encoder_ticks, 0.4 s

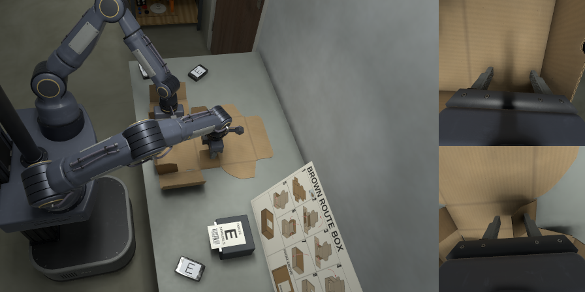R joints -11 61 7 63 -24 62 28, 597 -48 47, 0 9 -100, -2 -100 -9, 50. L joints 2 46 17 103 -34 39 -52, 455 80 16, 0 -19 -98, -100 1 0, 79. Torso joints 480. Base. Camera 341 -722 1177, 21 51 -84, 97 -22 12
1924,2740,2132,2770,1773,2752,2372,50,2069,2568,2241,3225,1658,2495,1455,79,480,0,0,2048

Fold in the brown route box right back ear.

1954,2705,2125,2771,1742,2797,2343,10,2074,2584,2241,3219,1658,2498,1445,80,479,0,0,2048
